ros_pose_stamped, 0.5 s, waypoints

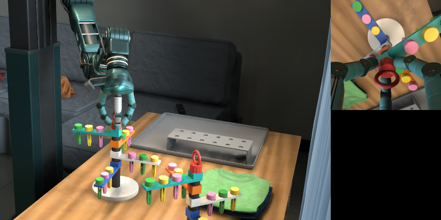R 445 -452 223, 0 0 -100, -45 89 0, 29, tips 0 -23 152, 20 12 152, -20 11 152. Base. Camera 965 -1640 702, -28 90 -32, 95 31 5
pose: {position: {x: 0.4450, y: -0.4518, z: 0.2229}, orientation: {x: 0.232, y: -0.973, z: 0.002, w: 0.001}}
gripper: {position: 0.0290}
thumb: {thumb_x: 0.0000, thumb_y: -0.0229, thumb_z: 0.1518}
index: {index_x: 0.0199, index_y: 0.0115, index_z: 0.1521}
middle: {middle_x: -0.0195, middle_y: 0.0113, middle_z: 0.1523}
base: {forward: 0.0000, left: 0.0000, turn_left: 0.000}

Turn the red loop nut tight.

pose: {position: {x: 0.4454, y: -0.4514, z: 0.2230}, orientation: {x: 0.232, y: -0.973, z: 0.002, w: 0.001}}
gripper: {position: 0.0077}
thumb: {thumb_x: 0.0000, thumb_y: -0.0059, thumb_z: 0.1445}
index: {index_x: -0.0018, index_y: -0.0009, index_z: 0.1408}
middle: {middle_x: 0.0027, middle_y: -0.0014, middle_z: 0.1411}
base: {forward: 0.0001, left: 0.0000, turn_left: 0.001}
